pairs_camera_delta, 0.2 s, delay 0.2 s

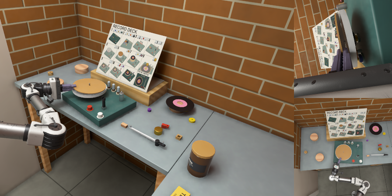R -407 -61 1185, 88 -12 47, -15 86 49, 3. Base. Camera 719, 8 -85 -52

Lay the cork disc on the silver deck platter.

position x=-3 y=+1 z=-2 grip=+6 | base forward=+0 left=+0 turn_left=+0.0
